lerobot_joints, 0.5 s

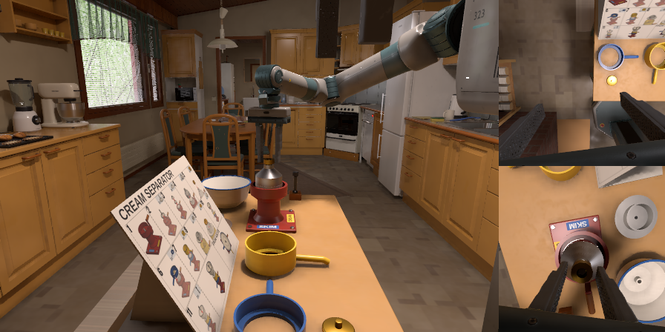R joints 49 54 -51 109 -110 101 162, 551 -361 218, 0 0 -100, 89 -46 0, 48. L joints 104 54 -84 107 -76 105 -125, 554 320 494, 0 0 -100, 0 -100 0, 128. Torso joints 814. Base. Camera 674 667 449, -6 -97 -24, -100 6 -1
{"right_j1.pos": 49.3, "right_j2.pos": 54.3, "right_j3.pos": -51.0, "right_j4.pos": 108.7, "right_j5.pos": -110.3, "right_j6.pos": 100.5, "right_j7.pos": 161.7, "right_grip.pos": 37, "left_j1.pos": 104.5, "left_j2.pos": 54.1, "left_j3.pos": -83.6, "left_j4.pos": 107.0, "left_j5.pos": -76.3, "left_j6.pos": 104.7, "left_j7.pos": -124.9, "left_grip.pos": 100, "t1.pos": 813.8, "forward.pos": 0.0, "left.pos": 0.0, "turn_left.pos": 0.0}

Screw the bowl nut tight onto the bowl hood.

{"right_j1.pos": 50.9, "right_j2.pos": 54.9, "right_j3.pos": -53.3, "right_j4.pos": 108.7, "right_j5.pos": -109.6, "right_j6.pos": 99.4, "right_j7.pos": 139.9, "right_grip.pos": 38, "left_j1.pos": 104.5, "left_j2.pos": 54.1, "left_j3.pos": -83.6, "left_j4.pos": 107.0, "left_j5.pos": -76.4, "left_j6.pos": 104.7, "left_j7.pos": -124.9, "left_grip.pos": 100, "t1.pos": 813.8, "forward.pos": 0.2, "left.pos": 0.0, "turn_left.pos": 0.0}
